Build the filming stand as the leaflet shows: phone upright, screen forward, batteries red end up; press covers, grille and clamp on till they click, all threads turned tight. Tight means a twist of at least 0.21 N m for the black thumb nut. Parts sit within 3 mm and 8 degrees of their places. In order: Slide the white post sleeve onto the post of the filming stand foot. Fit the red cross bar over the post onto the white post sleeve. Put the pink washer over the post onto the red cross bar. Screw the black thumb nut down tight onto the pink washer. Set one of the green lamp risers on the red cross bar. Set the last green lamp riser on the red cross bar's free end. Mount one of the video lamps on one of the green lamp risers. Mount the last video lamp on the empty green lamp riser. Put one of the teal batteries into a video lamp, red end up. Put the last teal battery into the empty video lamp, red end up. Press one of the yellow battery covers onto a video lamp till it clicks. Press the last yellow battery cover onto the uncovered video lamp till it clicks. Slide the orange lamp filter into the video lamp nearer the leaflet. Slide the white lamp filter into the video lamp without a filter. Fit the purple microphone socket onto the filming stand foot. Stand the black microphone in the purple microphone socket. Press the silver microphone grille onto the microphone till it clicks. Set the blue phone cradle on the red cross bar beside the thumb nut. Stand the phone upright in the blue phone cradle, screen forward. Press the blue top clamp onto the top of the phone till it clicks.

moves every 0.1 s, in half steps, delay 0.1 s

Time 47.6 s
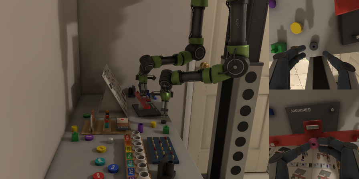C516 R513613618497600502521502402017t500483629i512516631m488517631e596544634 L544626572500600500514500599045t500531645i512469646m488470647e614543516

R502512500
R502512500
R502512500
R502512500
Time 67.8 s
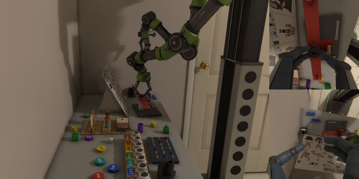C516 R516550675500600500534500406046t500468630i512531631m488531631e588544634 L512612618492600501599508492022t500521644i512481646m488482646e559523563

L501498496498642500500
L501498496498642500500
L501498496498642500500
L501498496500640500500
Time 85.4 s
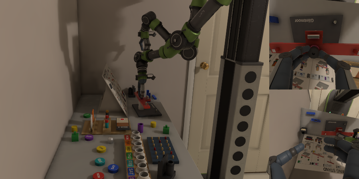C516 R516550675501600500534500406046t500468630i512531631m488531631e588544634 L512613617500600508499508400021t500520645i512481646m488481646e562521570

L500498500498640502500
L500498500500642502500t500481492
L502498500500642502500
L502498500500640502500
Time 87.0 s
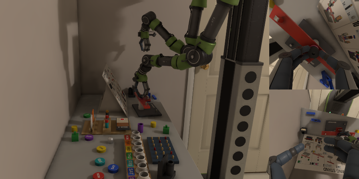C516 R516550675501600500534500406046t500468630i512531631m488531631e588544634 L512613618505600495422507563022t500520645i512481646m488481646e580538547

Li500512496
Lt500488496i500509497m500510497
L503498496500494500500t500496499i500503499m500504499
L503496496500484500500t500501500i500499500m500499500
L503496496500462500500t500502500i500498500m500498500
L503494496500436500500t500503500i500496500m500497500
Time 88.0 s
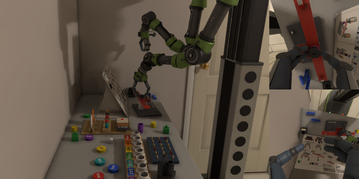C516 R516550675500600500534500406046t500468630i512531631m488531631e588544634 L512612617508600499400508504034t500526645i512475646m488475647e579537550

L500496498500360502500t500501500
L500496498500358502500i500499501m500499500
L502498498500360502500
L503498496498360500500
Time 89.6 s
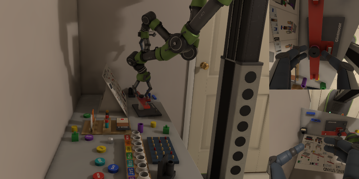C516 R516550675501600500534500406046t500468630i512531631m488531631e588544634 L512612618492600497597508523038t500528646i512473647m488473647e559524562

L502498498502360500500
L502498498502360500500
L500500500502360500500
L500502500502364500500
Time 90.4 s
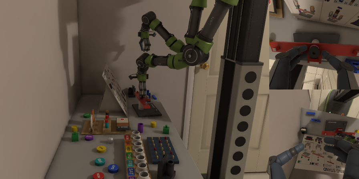C516 R516550675500600500534500406046t500468630i512531631m488531631e588544634 L512612618501600493482507598038t500528646i512473647m488473647e576537547

L502502498500472500500
hold
hold
hold
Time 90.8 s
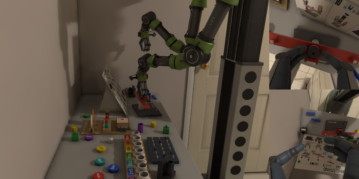C516 R516550675501600500534500406046t500468630i512531631m488531631e588544634 L512613618502600493466507594038t500528646i512473647m488473647e577538546

hold
L502498498500504500500t500495500i500506500m500505500
L502498498500508500500
L502498498500512500500t500495500i500506500m500505500
L502498498500512500500t500495500i500505500m500505500
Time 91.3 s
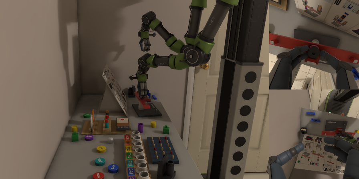C516 R516550675500600500534500406046t500468630i512531631m488531631e588544634 L512613618502600493469507595030t500524645i512478647m488477647e577538546

L502498498500512500500t500497499i500503499m500502499
L502498498500514500500t500489496i500509497m500508497
L502498498500530500500t500481492i500516494m500514495
L504498499500546500500t500479490i500518493m500516494
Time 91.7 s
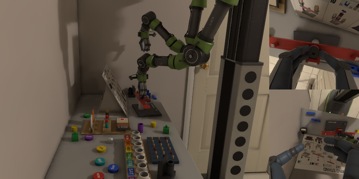C516 R516550675501600500534500406046t500468630i512531631m488531631e588544634 L512613618502600493477507597024t500521645i512480647m488480646e577538547

L504498499502560500500t500478490i500518493m500516494
L504496499502564500500t500481493i500516495m500513496
L505496497500566500500t500479491i500518493m500516494
L505496497500566500500t500483494i500515495m500513496
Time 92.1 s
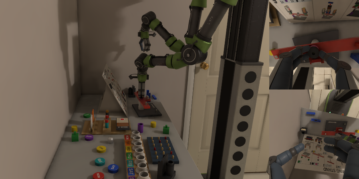C516 R516550675501600500534500406046t500468630i512531631m488531631e588544634 L512613618499600493512507599022t500520644i512481646m488481646e574536548

L505498497500566500500
L505496497500566498500t500480492i500517493m500514495
L505496497500566498500t500483494i500515495m500512496
L505498497500564498500t500481493i500516494m500514496
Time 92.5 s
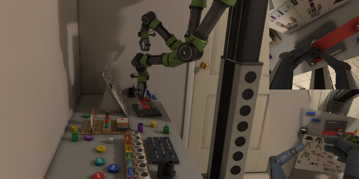C516 R516550675501600500534500406046t500468630i512531631m488531631e588544634 L512613618496600494550507586022t500520644i512481646m488481646e570534551

L505498497500564500500t500482493i500515494m500513496
L505498497500566500500t500484494i500514495m500512496
L505496497500566500500t500483494i500515495
L505496497500566500500t500484494i500514495m500511496
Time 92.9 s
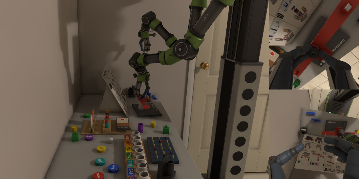C516 R516550675501600500534500406046t500468630i512531631m488531631e588544634 L512613618494600496580507560022t500520644i512481646m488481646e565530555

L505498497500564500500t500482493i500516494m500513495
L503498496500564500500t500484494i500515495m500512496
L503498496498566498500
L503496496498566500500t500485495i500514495m500511496
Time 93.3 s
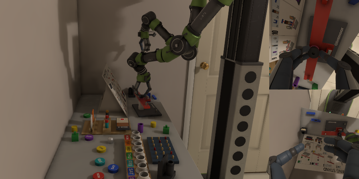C516 R516550675501600500534500406046t500468630i512531631m488531631e588544634 L513613618493600499597508525022t500520644i512481647m488481646e561526559

L503496496500566500500
L503498496500564500500t500483493i500516494m500513495
L503498496500566500500t500481492i500517493m500514495
L503496496498566500500t500478491i500519493m500516494
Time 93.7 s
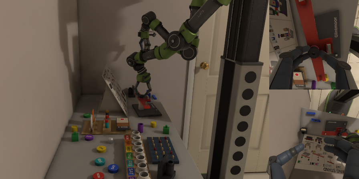C516 R516550675501600500534500406046t500468630i512531631m488531631e588544634 L512613618493600501599507485022t500520644i512481646m488481646e557522564

L503496496498566500500i500519492
L503496496500562500500
L503496496500550500500
L503496496500538500500
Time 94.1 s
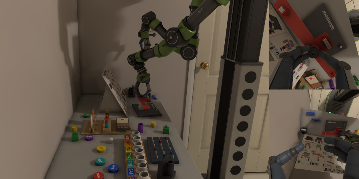C516 R516550675501600500534500406046t500468630i512531631m488531631e588544634 L512613618494600504586507449022t500520644i512481646m488481646e556517569

L503496496500528500500
L503496496500524500500
L503496496500522500500
L503496496500522500500
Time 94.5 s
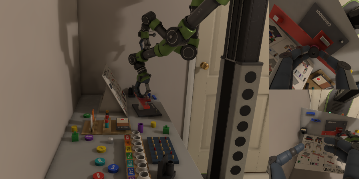C516 R516550675501600500534500406046t500468630i512531631m488531631e588544634 L512613617495600505575507435022t500520644i512481646m488481646e556517570

L503496496500522500500
L503496496500524500500
L503496496498524500500
L502496498498524500500
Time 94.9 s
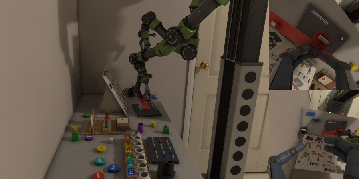C516 R516550675501600500534500406046t500468630i512531631m488531631e588544634 L512613617496600506566507425022t500520644i512481646m488481646e556517571

L502496498500522502500
L503496496500522502500
L503496496500522500500
L503496496500524500500
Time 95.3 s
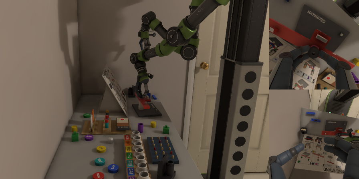C516 R516550675501600500534500406046t500468630i512531631m488531631e588544634 L512613617496600506556507417022t500520644i512480646m488481646e557517572

L502496498500524500500
L503496496500524500500
L503496496500524500500
L503498496500498500500
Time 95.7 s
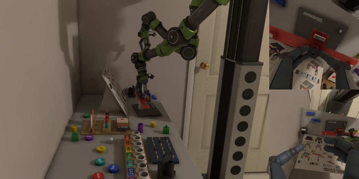C516 R516550675501600500534500406046t500468630i512531631m488531631e588544634 L512613617497600506544507411022t500520644i512480646m488481646e558517572

Li500521492
hold
hold
hold
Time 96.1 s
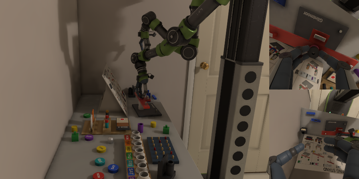C516 R516550675500600500534500406046t500468630i512531631m488531631e588544634 L512613617497600506547507412022t500520644i512480646m488481646e558517572

Lt500483493i500517494m500513495
L502496498t500493498i500507498m500505499
Lt500501500i500499500m500499500
Lt500502500i500498500m500498500
Lt500503500i500497500m500497500
Lt500503500i500496500m500496500
Lt500509500i500491500m500490500
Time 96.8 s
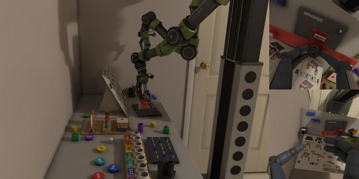C516 R516550675501600500534500406046t500468630i512531631m488531631e588544634 L512613617497600506547507412028t500523645i512477647m488478646e557516572

hold
Lt500506501i500495500
hold
hold
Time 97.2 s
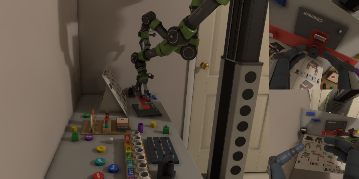C516 R516550675501600500534500406046t500468630i512531631m488531631e588544634 L512613617497600506547507412045t500532646i512469647m488469646e557516572

hold
L503494496
L503482496
L501468496500496500500
L486452498500484500500
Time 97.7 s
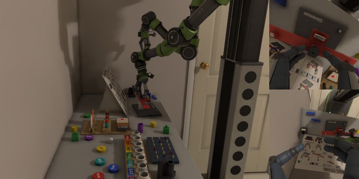C516 R516550675501600500534500406046t500468630i512531631m488531631e588544634 L512611617497600506547507412046t500532646i512469647m488469646e558518571

L470442499500464500500
L448442494500438500500
L439454486498416498500
L442470468498400498500
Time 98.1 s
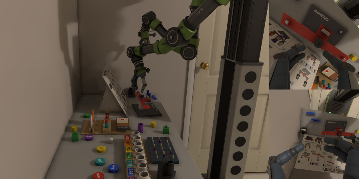C516 R516550675500600500534500406046t500468630i512531631m488531631e588544634 L506602617495600505567507427046t500532646i512469647m488469646e556517570

L457482453499390496500
L481496430499386496500
L506504412501384496500
L532512392500386498500
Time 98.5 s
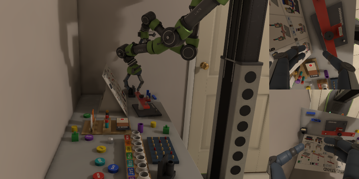C516 R516550675501600500534500406046t500468630i512531631m488531631e588544634 L498600608496600501599504484046t500532646i512469647m488469646e550517563

L554516377500388498500
L574520370501396496500
L584524368503404496500
L590528371502414498500
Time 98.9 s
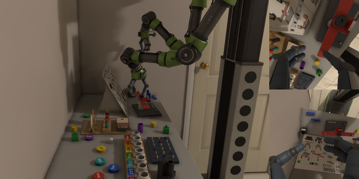C516 R516550675500600500534500406046t500468630i512531631m488531631e588544634 L508603587498600499588502548046t500532646i512469647m488469646e567535542

L593530373500422498500
L597530376500428498500
L598532380500434500500
L596536386500440500500
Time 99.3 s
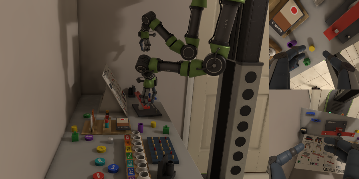C516 R516550675500600500534500406046t500468630i512531631m488531631e588544634 L524608565500600500555501583046t500532646i512469647m488469646e593544526

L592538393500448500500
L580542410500456500500
L567542426500466500500
L547542447500476500500
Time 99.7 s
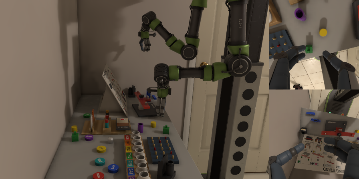C516 R516550675500600500534500406046t500468630i512531631m488531631e588544634 L539615547500600500527500596046t500532646i512469647m488469646e616543521

L532538467500484500500
L519526483
hold
L503504496
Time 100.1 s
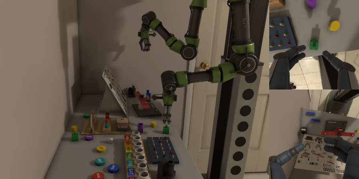C516 R516550675500600500534500406046t500468630i512531631m488531631e588544634 L544621541500600501518499598046t500532646i512469647m488469646e624542522

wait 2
L502498500
hold
L502504500
L500514502
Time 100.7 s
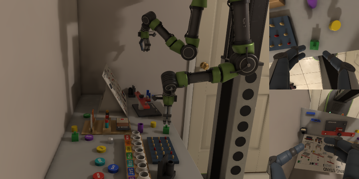C516 R516550675501600500534500406046t500468630i512531631m488531631e588544634 L544621541500600500518500598046t500532646i512469647m488469646e624542522

L498526502498500502500
L498538502
L500544500
L500546500
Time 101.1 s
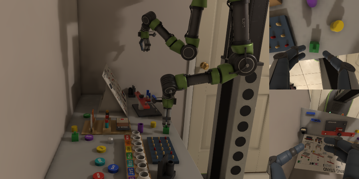C516 R516550675501600500534500406046t500468630i512531631m488531631e588544634 L543626541500600500518501598046t500532646i512469647m488469646e622542522

L502542500
L502534500
L502522500
hold
